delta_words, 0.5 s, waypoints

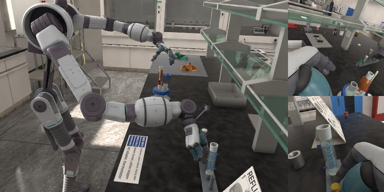R 298 653 846, 55 77 -32, -50 -1 -87, 5, tips 21 39 153, 24 75 154, 9 54 90. L 144 427 1710, -32 65 -69, -90 1 43, 119, tips 21 14 152, 30 -130 154, 6 -130 154. Base. Camera 1512, 1 39 92, 100 -3 0

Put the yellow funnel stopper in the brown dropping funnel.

R up 12 away 1 close 5t501511497i501491497m500500494 L right 0t500500500i500500500m500500500 B500500500
